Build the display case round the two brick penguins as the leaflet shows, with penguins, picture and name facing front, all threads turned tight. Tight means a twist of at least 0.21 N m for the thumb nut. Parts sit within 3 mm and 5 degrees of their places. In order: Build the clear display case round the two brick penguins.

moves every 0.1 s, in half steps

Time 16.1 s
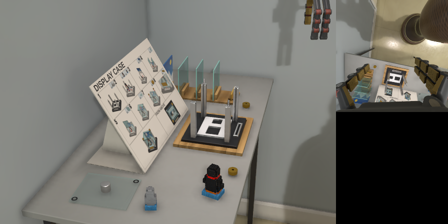C528 R606615586500600500497500400132e642496501

R503496499
B502496500
B505486500
R500498500 B510472500
B516460500
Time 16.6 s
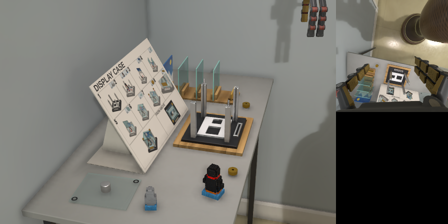C528 R604614592500600500497500400132e640496507

B520450499
B521445499
B522443499
B521446500
B518452500
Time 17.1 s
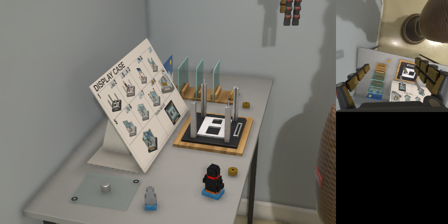C528 R594615623501600499496499400132e630496535

B514463500
B510476499
B504489499
hold
hold
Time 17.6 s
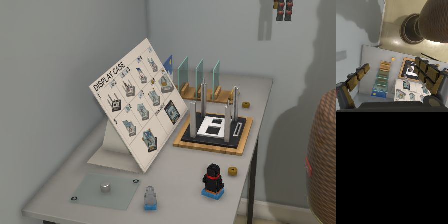C528 R592615630500600500496500400132e627495545

hold
hold
R486506486500494500460
R474510461500488500460
R456516431500480500460
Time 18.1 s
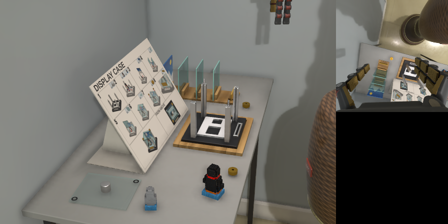C528 R588617626501600499502499400132e626496545

R443520416500474500500
R432526406499470502500
R429532402499468502460
R427534400499466502460
R427532400499466502460
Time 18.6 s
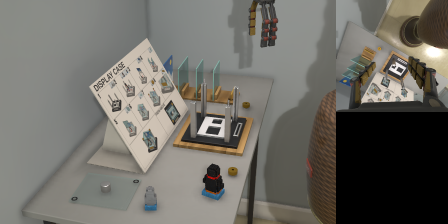C528 R569625601502600501530500405097e624495537

R428530398497466503460
R428530398497468503460
R425532399497468501460
R425532399497466501500
R425532399497466503500
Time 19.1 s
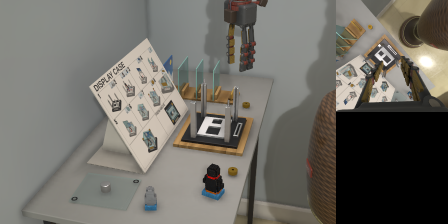C528 R549634575502600501557500418051e617497533

R425530399497466503500
R425530399499466504500
R426532397499466502500
R428532398497468501500
R425532399497468503500
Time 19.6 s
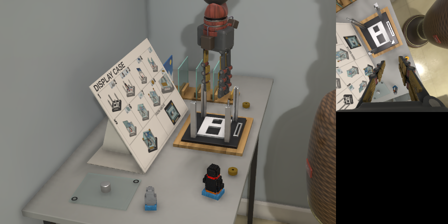C528 R529643549502600501579499438043e603501529

R425532401497466503500
R425532401497466501500
R425532401497466501500
R425532401497466503500
R427532402497468503500
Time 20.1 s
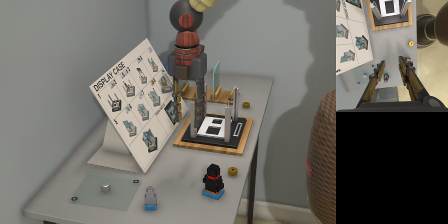C528 R509653523501600501594499465043e585509522

R427530402497468503500
R425530401497466501500
R424532403497466501500
R427536406497468503500
R433540413497470503500
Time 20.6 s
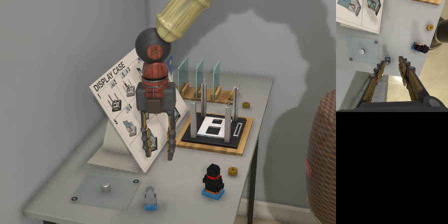C528 R490662498501600500600499493043e568521510

R454548439499480504500
R477556470499490502500
R494552494497496501500
R497536501
R501516503
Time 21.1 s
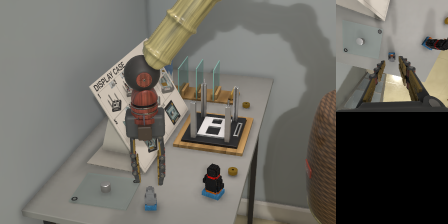C528 R485675491501600500600499501043e559531505

R502504501
hold
hold
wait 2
R503494503
R502492505
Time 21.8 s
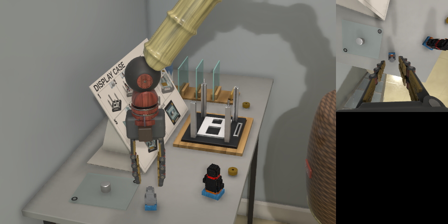C528 R485675491501600500600499501043e558531505

hold
R503496503
hold
hold
R501514503499502502500
R503530503501504503500
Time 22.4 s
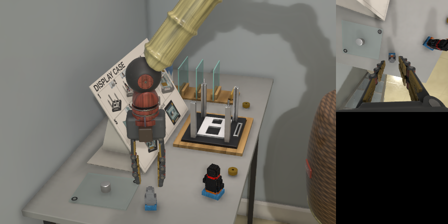C528 R485677492500600500600500500043e558531505

R503540503502504501500
R502536501500502500468
R504532501
R501522503
R501508503
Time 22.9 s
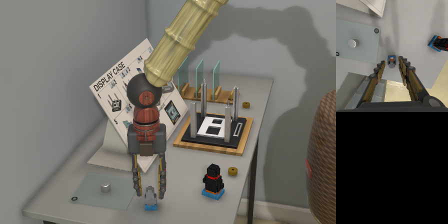C528 R485686492500600500600500498043e554537504

hold
hold
hold
hold
hold
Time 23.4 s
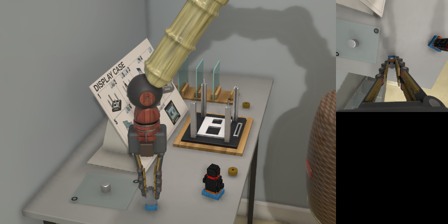C528 R485686492500600500600500498019e554538504

hold
R502474501
R502446501
R502410501
R503390503
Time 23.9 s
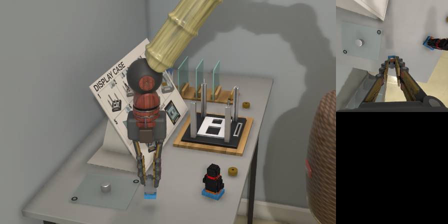C528 R485673492499600500600501498019e559531505

R504374506500502500500
R509370516501508498500
R520378539501520498500
R532396565499532497500
R546434591498546499500
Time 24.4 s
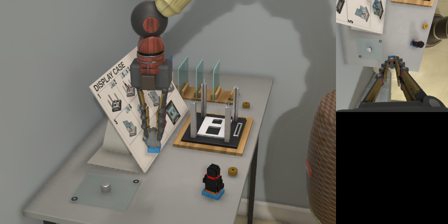C528 R490644501499600500598501481019e574514511

R557468609501556498500
R561492615501558498500
R558496616501560498500
R560498617501560498500
R560498617503560499500
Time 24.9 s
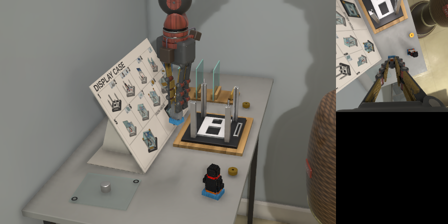C528 R505642530499600499575500434019e586507523

R561500615503560499500
R561498615503560499500
R560498617501560498500
R560498617501560498500
R560500617503560499500
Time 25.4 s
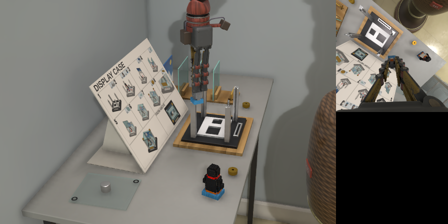C528 R520642560500600499530499405019e595504533

R560498617503560499500
R561500615503558499500
R562508613503558499500
R557536603503554499500
R548566587501546498500
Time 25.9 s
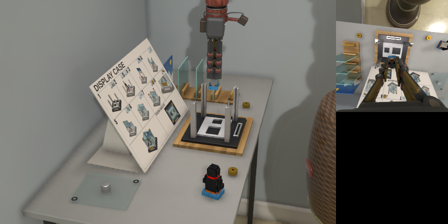C528 R535647588499600499480499402019e599505544

R529596555503530499500
R512606526
R505598504502504501500
R503576497
R503550497502500501500
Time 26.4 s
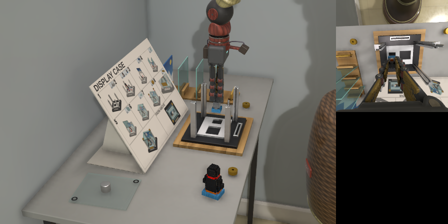C528 R537671593500600499471499404019e589516556

R504530499
R503518499
R501516498
hold
hold
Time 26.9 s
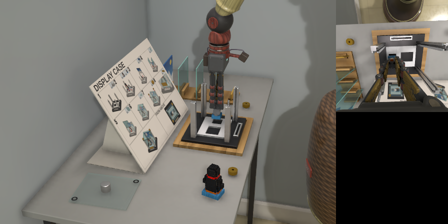C528 R537675594500600500471500404019e586520558

hold
hold
hold
hold
R501498496
R502498494
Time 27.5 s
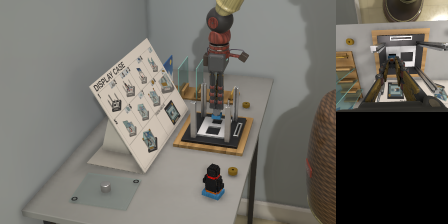C528 R537675593500600500471500404019e586520558

hold
hold
hold
R503498499
R503502497
R503506497
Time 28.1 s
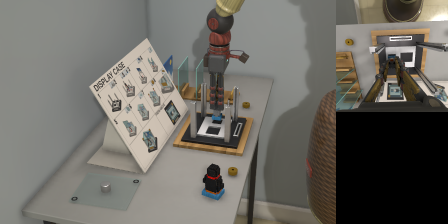C528 R538676593500600500471500404019e586520558

R503506497
R503506499
R501506498
R501506498
R501506498
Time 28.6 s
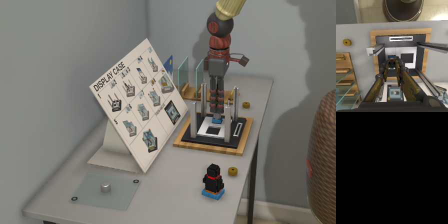C528 R538679593500600500471500404019e584522559

R503506499
R503506499
R503506499
R501506498
R501504498
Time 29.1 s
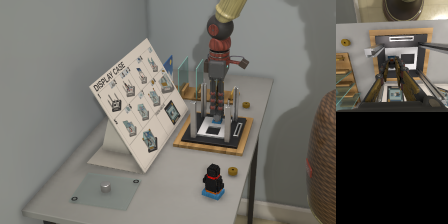C528 R538681593500600500471500404019e583523559

R501496498
hold
hold
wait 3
R503496499500500500515
hold
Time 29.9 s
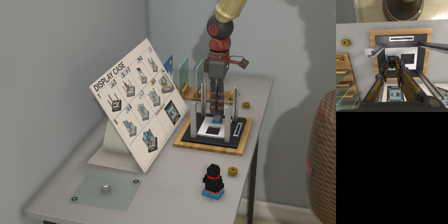C528 R538681593500600500471500404019e583523559

hold
hold
hold
hold
hold
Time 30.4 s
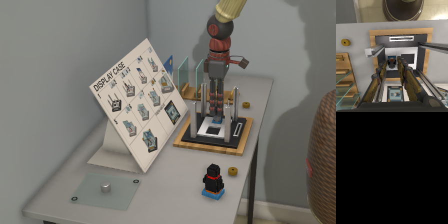C528 R538681593500600500471500404034e583523559

hold
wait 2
R501476498
R501450498
R503418499
R504398495500500500520
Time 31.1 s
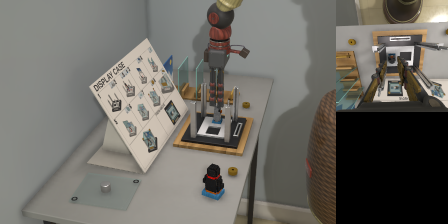C528 R538669593500600500471500404034e588517556

R500386487500496500500
R498388470500488500500
R494420432500472500500
R490456397498458499500
R487484376499450497500
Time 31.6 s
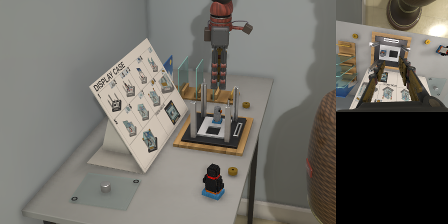C528 R536649577499600500493500400048e600505542

R485494374499448497500
R488500373498446499500
R488498373497446501500
R488498373497446501500
R488498373498446499500
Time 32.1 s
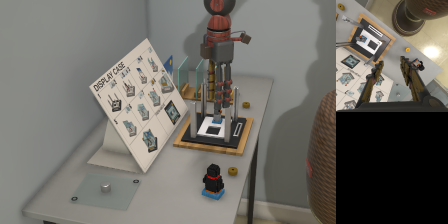C528 R532649544500600501540501408054e601502529

R488500373498446499500
R488500373498446499500
R488500373497446501500
R488504377496448501500
R489524392496454499500
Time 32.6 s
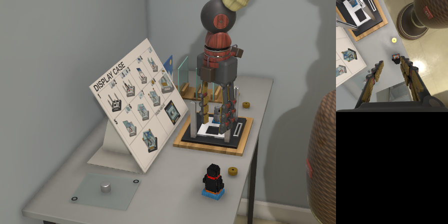C528 R528650512500600501578501437054e600503517

R492550416498464499500
R496568452497478501500
R500568483
R504554499
R505538504
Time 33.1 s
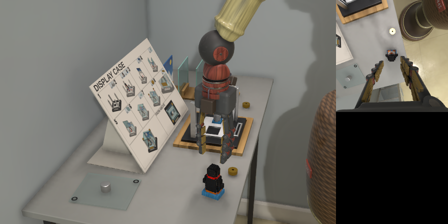C528 R527665503500600501585500448054e588510512

R504518501
R502506501
hold
hold
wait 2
R503496503
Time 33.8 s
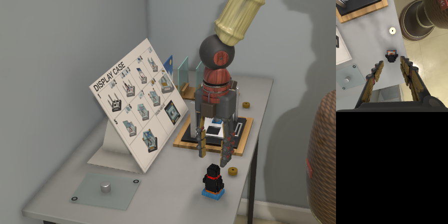C528 R527667503500600500585500448054e586511512

R502496505
hold
hold
hold
R501516503
R502534505501498498500
